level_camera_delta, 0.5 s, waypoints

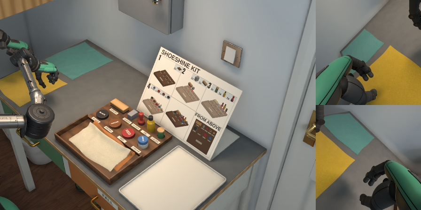R -471 1062 1399, 0 100 0, 62 0 78, 26, tips 15 26 124, 24 67 126, 6 67 125, -10 40 66, -21 39 60. L -611 1061 1545, 0 100 -1, -84 -1 -55, 27, tips 15 -26 124, 24 -67 125, 6 -67 125, -10 -40 66, -21 -39 60. Base. Camera 1172, 0 65 76, 100 -1 0

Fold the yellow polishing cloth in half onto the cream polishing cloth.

R500500499500500500501t500500500i500500500m500500500r500500499l500500500 L500500499500499500499t500500500m500499500r500499499l500500500 B499588501
